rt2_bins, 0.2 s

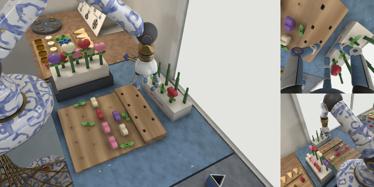R 577 -131 136, 5 1 -100, 100 -3 5, 44, tips 0 -30 147, 26 15 147, -26 15 147. Base. Camera 162 -695 792, 40 58 -71, 84 -54 4

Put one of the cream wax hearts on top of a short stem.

0 98 111 122 126 131 123 175 128 128 128 128 128 128 128 128 128 128 128 128
